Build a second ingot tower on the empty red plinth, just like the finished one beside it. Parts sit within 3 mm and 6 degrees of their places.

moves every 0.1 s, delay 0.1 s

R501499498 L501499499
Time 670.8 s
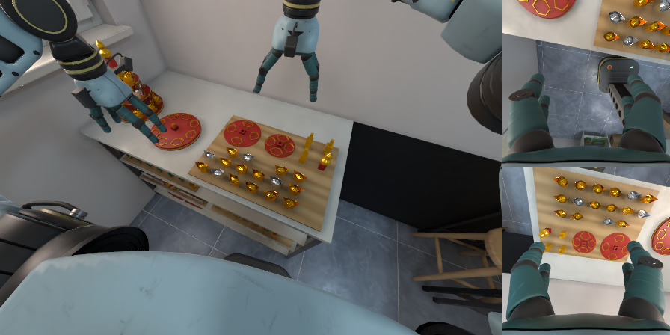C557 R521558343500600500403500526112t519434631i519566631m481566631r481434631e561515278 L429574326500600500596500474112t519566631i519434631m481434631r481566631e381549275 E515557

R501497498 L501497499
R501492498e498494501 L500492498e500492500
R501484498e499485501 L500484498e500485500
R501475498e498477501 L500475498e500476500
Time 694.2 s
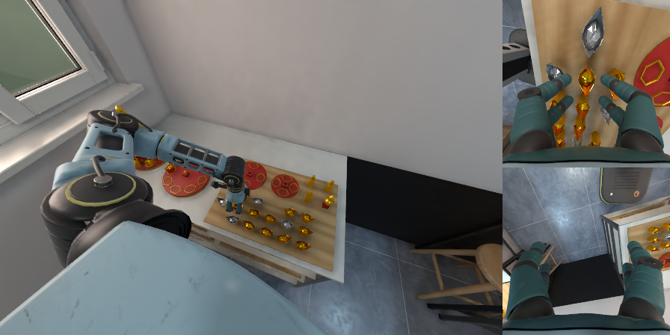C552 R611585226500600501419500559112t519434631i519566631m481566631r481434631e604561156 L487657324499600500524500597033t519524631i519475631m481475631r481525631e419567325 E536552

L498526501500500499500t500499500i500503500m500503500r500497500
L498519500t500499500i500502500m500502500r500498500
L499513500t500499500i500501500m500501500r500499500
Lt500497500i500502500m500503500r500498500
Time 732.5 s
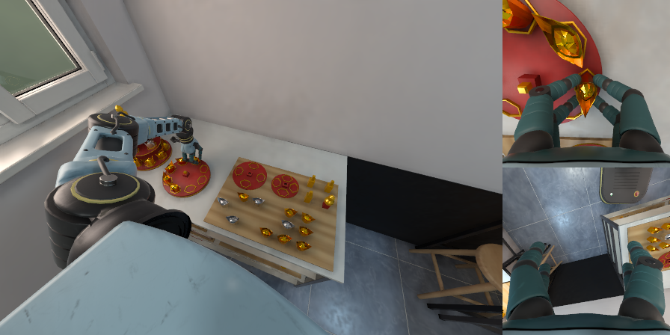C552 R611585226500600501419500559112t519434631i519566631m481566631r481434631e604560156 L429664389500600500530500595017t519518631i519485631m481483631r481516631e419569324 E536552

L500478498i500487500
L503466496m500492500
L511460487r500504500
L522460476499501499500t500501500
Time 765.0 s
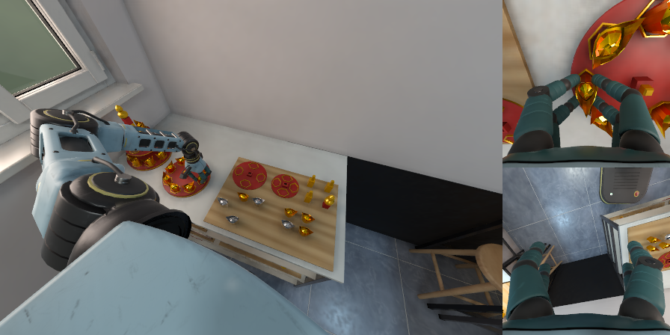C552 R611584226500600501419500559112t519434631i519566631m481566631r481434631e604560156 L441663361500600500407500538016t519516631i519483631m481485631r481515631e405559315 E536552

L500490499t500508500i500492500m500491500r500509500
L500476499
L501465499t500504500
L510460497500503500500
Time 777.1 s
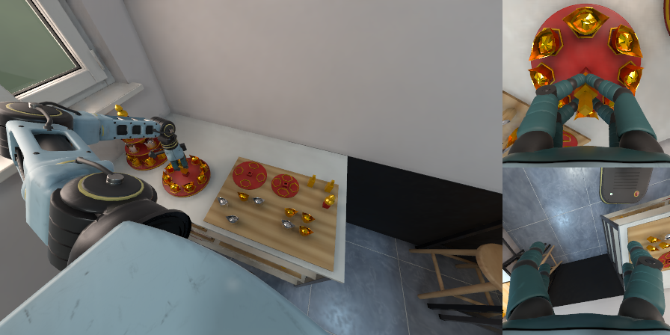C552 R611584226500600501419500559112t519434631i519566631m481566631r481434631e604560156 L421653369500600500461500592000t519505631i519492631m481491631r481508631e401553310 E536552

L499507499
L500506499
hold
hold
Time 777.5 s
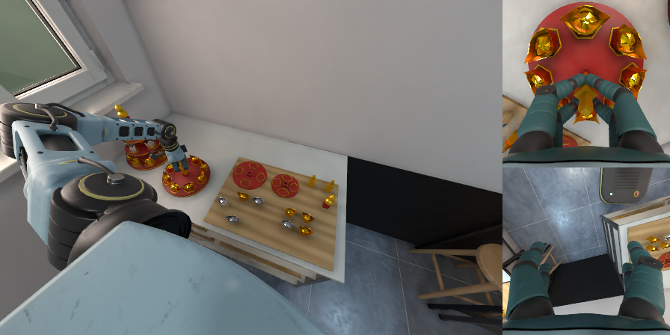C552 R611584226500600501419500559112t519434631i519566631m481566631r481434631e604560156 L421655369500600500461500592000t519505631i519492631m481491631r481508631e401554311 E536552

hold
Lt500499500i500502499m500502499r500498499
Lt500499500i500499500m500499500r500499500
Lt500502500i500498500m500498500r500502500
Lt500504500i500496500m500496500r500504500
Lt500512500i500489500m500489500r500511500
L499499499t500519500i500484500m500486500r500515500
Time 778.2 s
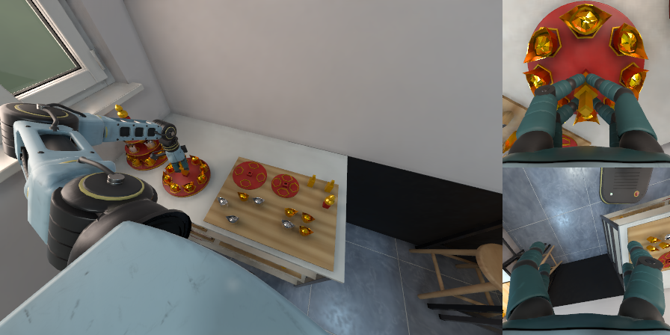C552 R611584226500600501419500559112t519434631i519566631m481566631r481434631e604560156 L421655369500600500461500592003t519509631i519489631m481489631r481511631e401554311 E536552

L499495499t500513500i500489500m500490500r500511500
L499489499t500506500
L500475499
L501462499
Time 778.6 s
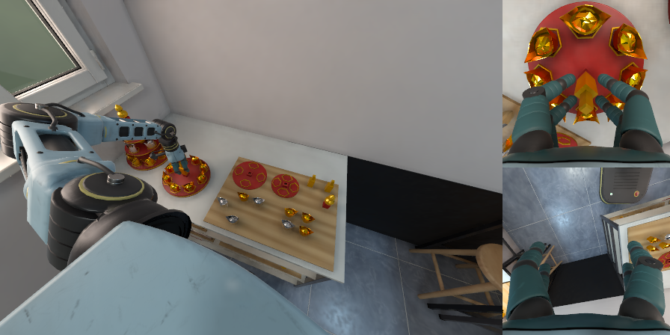C552 R611584226500600500419500559112t519434631i519566631m481566631r481434631e604560156 L421654369500600500461500592030t519524631i519477631m481477631r481523631e401553310 E536552

L504455499
L511456499
L526463500
L542472500
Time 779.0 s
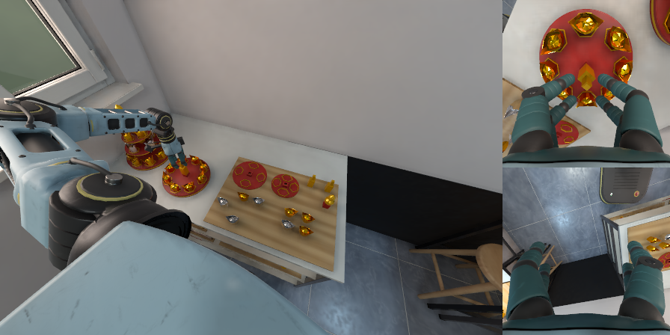C552 R611584226500600501419500559112t519434631i519566631m481566631r481434631e604560156 L423640369500600500461499592031t519524631i519477631m481477631r481523631e398548306 E536552

L555488501499499500500
L563502500
L568513500500499499500
L569518500500499499500
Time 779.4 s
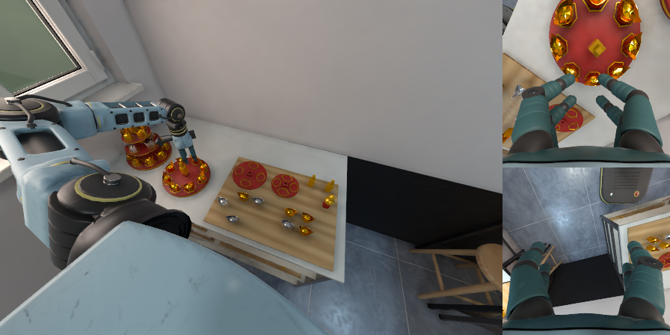C552 R611584226500600501419500559112t519434631i519566631m481566631r481434631e604560156 L437636369499600500461500592031t519524631i519477631m481477631r481523631e400551310 E536552

L570519500e530525530
L570518500e535524530
L570516501
L570516500501499500500
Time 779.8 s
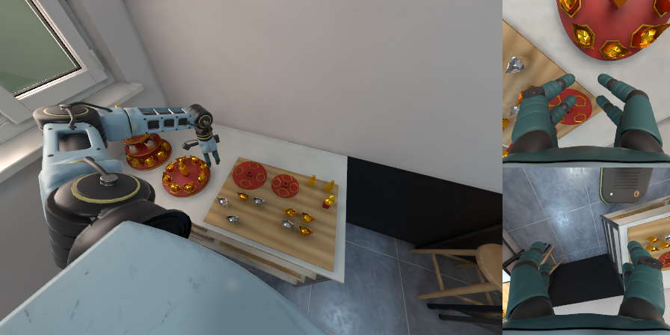C552 R611584226500600501419500559112t519434631i519566631m481566631r481434631e604560156 L460642369500600499460501592031t519524631i519477631m481477631r481523631e410560319 E536552

L570517500
L569518500
L563520500
L554521500
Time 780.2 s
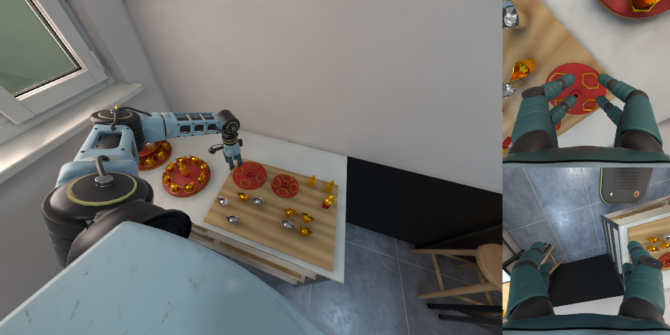C552 R611585226500600501419500559112t519434631i519566631m481566631r481434631e604560156 L483648370500600499459500591031t519524631i519477631m481477631r481523631e424568328 E536552

L539522499
L524521499
L511517499
L503512499
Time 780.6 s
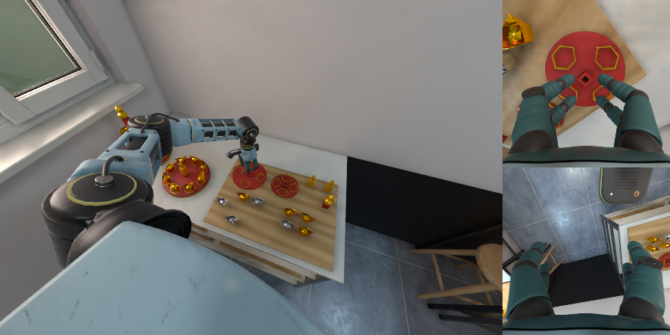C552 R611585226500600501419500559112t519434631i519566631m481566631r481434631e603560156 L498656370500600500459500591031t519524631i519477631m481477631r481523631e438575331 E536552

hold
hold
hold
hold
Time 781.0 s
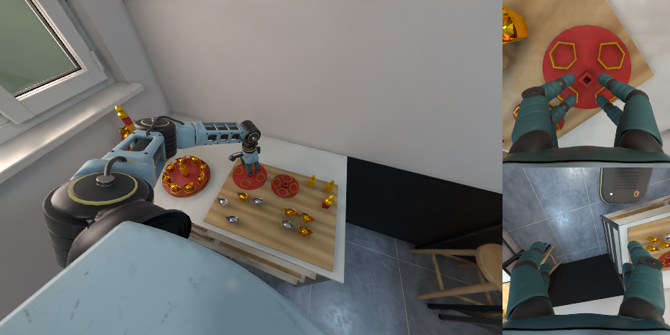C552 R611585226500600501419500559112t519434631i519566631m481566631r481434631e603560156 L499659370500600500459500591031t519524631i519477631m481477631r481523631e439576331 E536552

L499510500t500495500i500505500m500505500r500494500
L499519500
L499525500t500494500i500505500m500505500r500494500
L499523500t500498500m500502500r500498500
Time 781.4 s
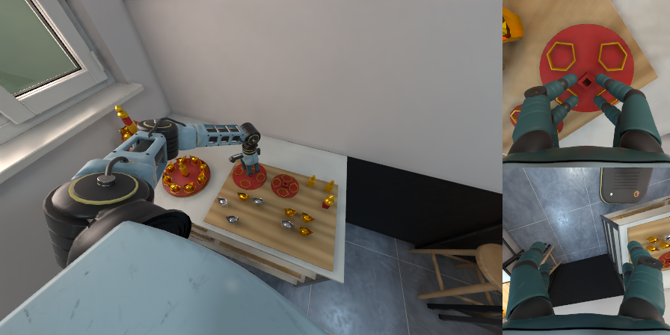C552 R611585226500600501419500559112t519434631i519566631m481566631r481434631e603560156 L499662370500600500459500591023t519519631i519480631m481481631r481519631e440577331 E536552

L499516500t500496498i500506498m500506498r500494498
L499510500t500498500i500503500m500503500r500498500
L499505499t500497499i500504499m500504499r500495498
Lt500496499i500506498m500506498r500493498
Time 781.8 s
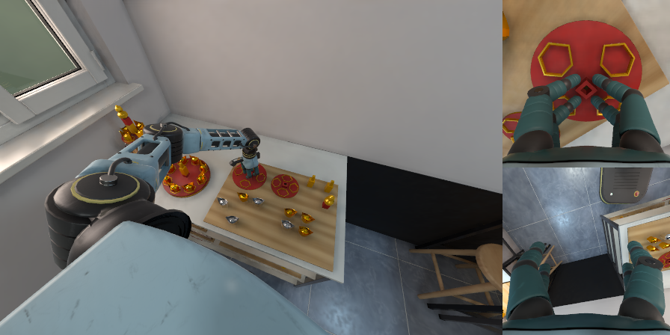C552 R611585226500600501419500559112t519434631i519566631m481566631r481434631e603560156 L498668370500600500459500591014t519516631i519485630m481485630r481515631e442580330 E536552

Lt500500501i500499501m500499501r500501501
Lt500502501
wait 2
Lt500495500i500505500m500505500r500495500
Lt500495500
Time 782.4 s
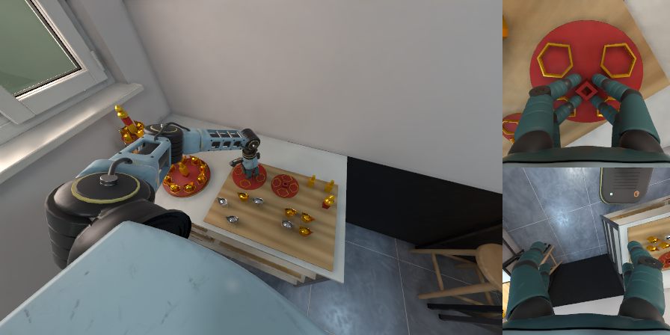C552 R611585226500600501419500559112t519434631i519566631m481566631r481434631e603560156 L498668370500600500459500591014t519516631i519485631m481485631r481515631e442580330 E536552

Lt500495500i500505500m500505500r500494500
Lt500495500i500505500m500505500r500495500
Lt500495500i500505500m500505500r500495500
Lt500495500i500505500m500505500r500495500
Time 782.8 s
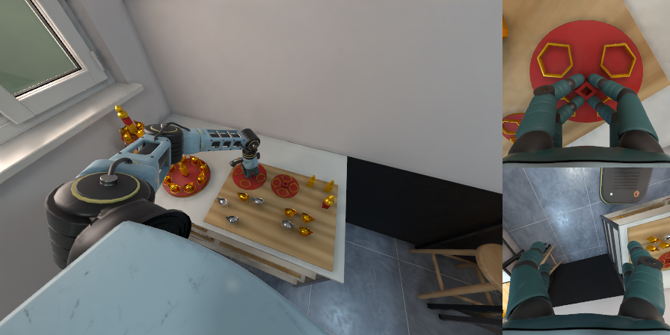C552 R611585226500600501419500559112t519434631i519566631m481566631r481434631e603560156 L498668370500600500459500591003t519510631i519490631m481490631r481509631e442580330 E536552

Lt500498499i500504498m500503498r500496498
Lt500498498i500505497m500505497r500494497
L499496500
L498488500m500504498r500495498
L492478499r500496498
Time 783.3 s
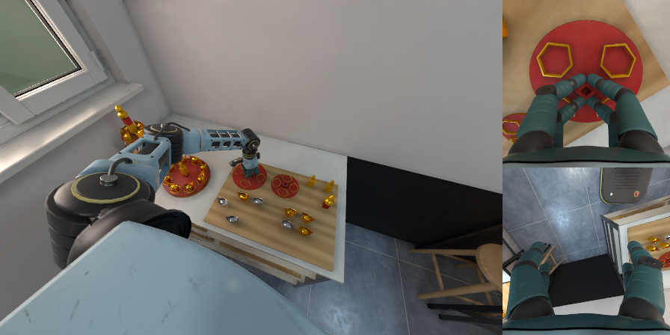C552 R611585226500600501419500559112t519434631i519566631m481566631r481434631e603560156 L498668370500600500459500591000t519508631i519492631m481493631r481507631e442580330 E536552

L481471499
L468467498
L454465498
L445465498
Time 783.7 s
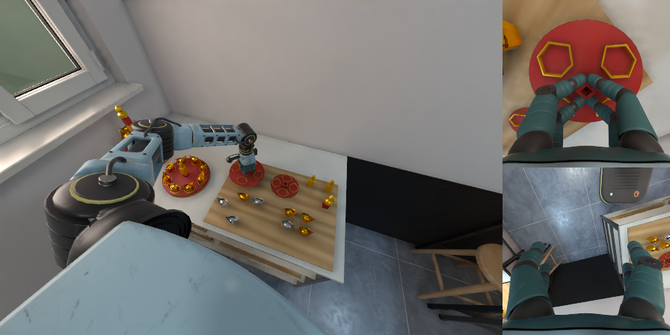C552 R611585226500600501419500559112t519434631i519566631m481566631r481434631e603560156 L494660370500600501459499591000t519508631i519492631m481492631r481507631e435576330 E536552

L439466498
L437467498
L436468498
L437468498
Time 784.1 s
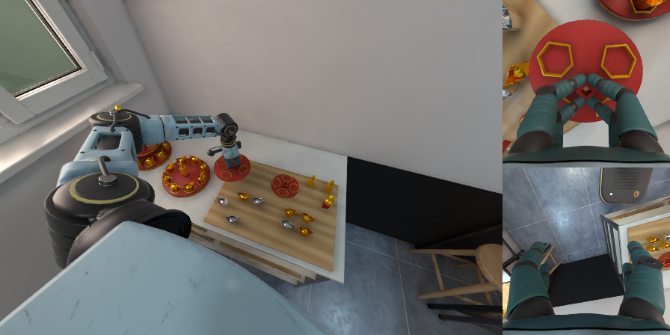C552 R611585226500600501419500559112t519434631i519566631m481566631r481434631e604560156 L476649370500600501459499591000t519508631i519492631m481493631r481507631e419567325 E536552

L437467498
L436469498
L434472498
L433480497
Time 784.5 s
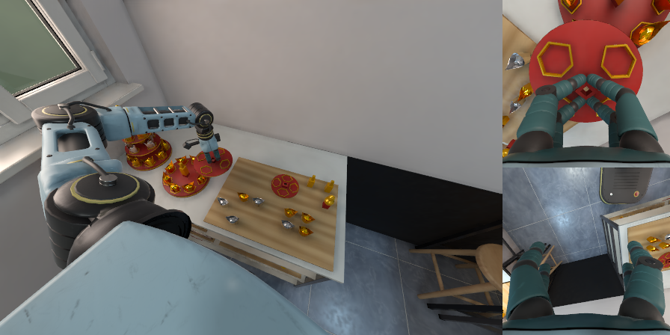C552 R611585226500600501419500559112t519434631i519566631m481566631r481434631e604560156 L456639369500600501459500591000t519508631i519492631m481493631r481507631e406557316 E536552

L432488497
L435497497
L440505498e488489482
L452511498e493496489
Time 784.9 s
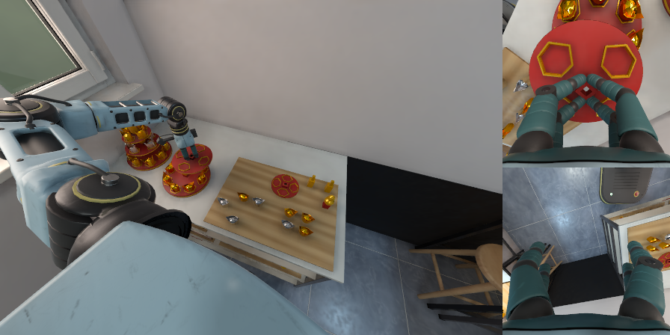C552 R611585226500600501419500559112t519434631i519566631m481566631r481434631e604560156 L434634369501600500459500591000t519508631i519493631m481493631r481507631e399549308 E536552

L467514499
L481514499
L491511498
L497507499
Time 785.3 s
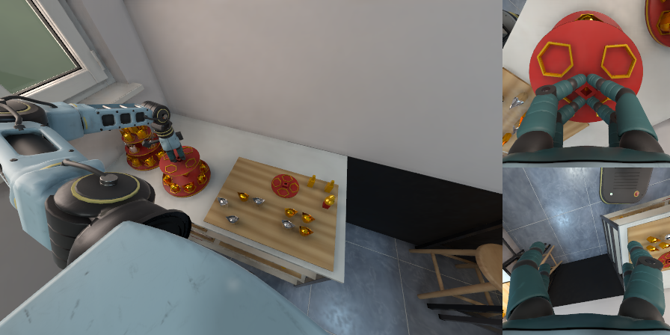C552 R611584226500600501419500559112t519434631i519566631m481566631r481434631e604560156 L422638369500600500459500591000t519508631i519493631m481493631r481507631e397548305 E536552

hold
L500501499
hold
hold
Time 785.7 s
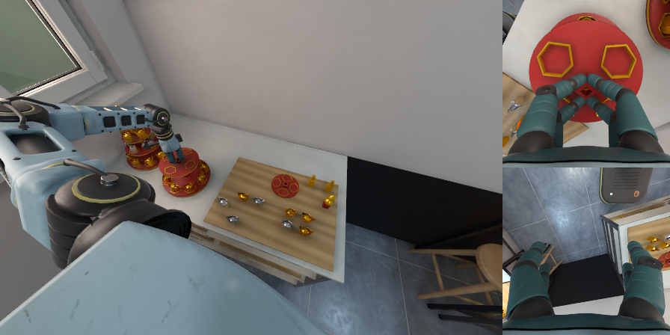C552 R611584226500600501419500559112t519434631i519566631m481566631r481434631e604560156 L421640369500600500459500591000t519508631i519493631m481493631r481507631e398549305 E536552

hold
L500500499500499500500
L500502499500498500500
L500504498
L500505498500498500500
L500506499
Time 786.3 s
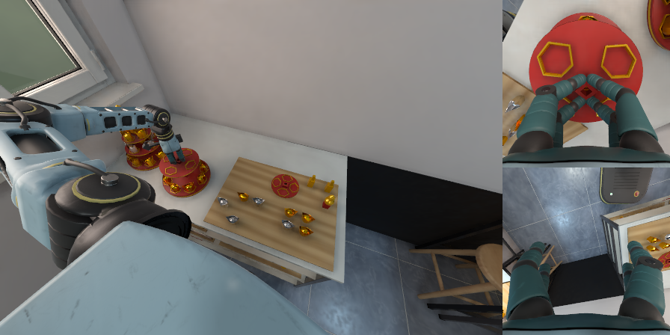C552 R611584226500600501419500559112t519434631i519566631m481566631r481434631e604560156 L421641369500600500458500591000t519508631i519493631m481493631r481507631e398549306 E536552

L500506499
L500506499i500503499
L500506499
L500505499
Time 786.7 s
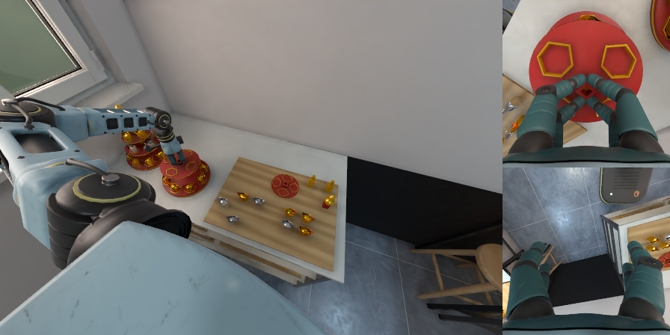C552 R611584226500600501419500559112t519434631i519566631m481566631r481434631e604560156 L421643369500600500457500590000t519508631i519492631m481493631r481507631e398549306 E536552

L500505499
L500505499
L500506499
L500506499
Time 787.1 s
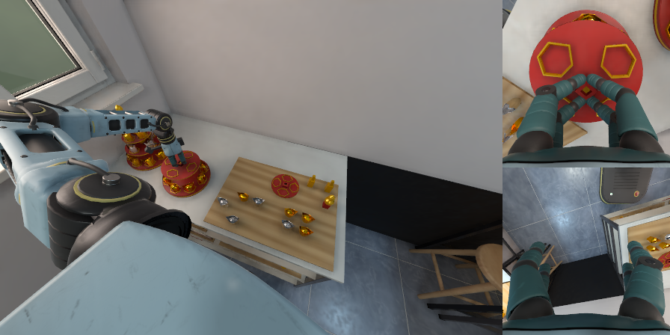C552 R611584226500600501419500559112t519434631i519566631m481566631r481434631e604560156 L421645369500600500457500590000t519508631i519492631m481493631r481507631e399550307 E536552

L499506499
L499505499
L500505499
L500506498
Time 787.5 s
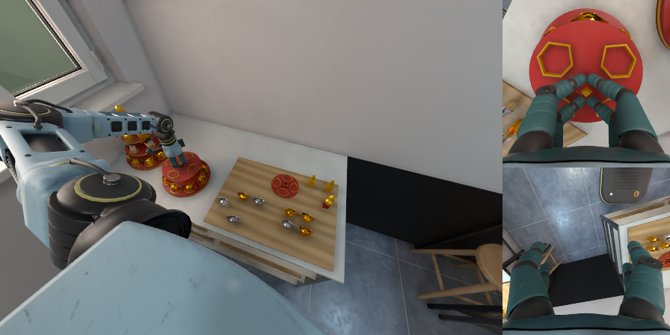C552 R611584226500600501419500559112t519434631i519566631m481566631r481434631e604560156 L421647369500600500457500590000t519508631i519492631m481493631r481507631e399551308 E536552

L500506498
L500505499
hold
hold
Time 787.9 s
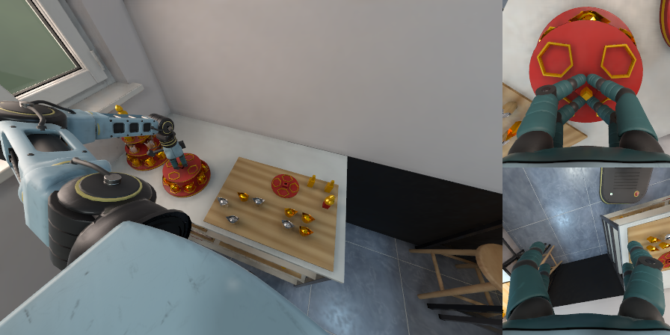C552 R611584226500600501419500559112t519434631i519566631m481566631r481434631e604560156 L421649369500600500457500590000t519508631i519492631m481493631r481507631e400552309 E536552

L500499499
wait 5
Li500502499m500503499r500497499
Lt500499500i500501500m500501500r500499500
Lt500502500i500498500m500498500r500502500
Lt500504500i500496500m500496500r500504500
L499500499t500507500i500493500m500493500r500508500
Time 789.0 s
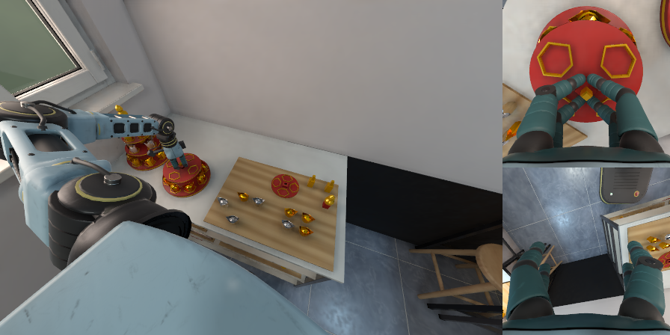C552 R611584226500600501419500559112t519434631i519566631m481566631r481434631e604560156 L421649369500600500457500590002t519509631i519491631m481491631r481508631e400552309 E536552

L499499499t500519500i500481500m500481500r500520500
L499496499t500518500i500481500m500481500r500519500
L500491499i500484500m500483500
L500480498500501500500i500493500m500492500
